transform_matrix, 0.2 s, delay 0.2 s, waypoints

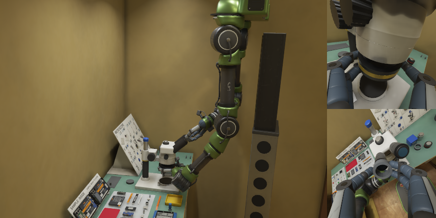R 248 86 1076, 70 9 -71, -22 -92 -33, 32, tips 0 -24 144, 12 25 146, -12 25 146. L 363 77 884, 77 -62 -16, -61 -79 10, 71, tips 0 46 146, 12 -52 147, -12 -32 146. Base. Camera -105 1579 1591, 31 -92 -23, -95 -32 3
right matrix: 0.677 -0.220 0.702 0.248 -0.388 -0.917 0.087 0.086 0.625 -0.332 -0.707 1.076; gripper: 0.032; thumb: 0.000 -0.024 0.144; index: 0.012 0.025 0.146; middle: -0.012 0.025 0.146
left matrix: 0.189 -0.610 0.770 0.363 -0.019 -0.786 -0.618 0.077 0.982 0.103 -0.160 0.884; gripper: 0.071; thumb: 0.000 0.046 0.146; index: 0.012 -0.052 0.147; middle: -0.012 -0.032 0.146
base: 0.000 0.000 0.000

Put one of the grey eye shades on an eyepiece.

right matrix: 0.679 -0.220 0.701 0.254 -0.388 -0.918 0.087 0.089 0.624 -0.331 -0.708 1.068; gripper: 0.017; thumb: 0.000 0.009 0.128; index: 0.012 -0.005 0.134; middle: -0.012 -0.004 0.134
left matrix: 0.192 -0.613 0.766 0.363 -0.021 -0.783 -0.621 0.077 0.981 0.103 -0.164 0.884; gripper: 0.056; thumb: 0.000 0.032 0.145; index: 0.012 -0.029 0.146
base: 0.001 0.000 0.000
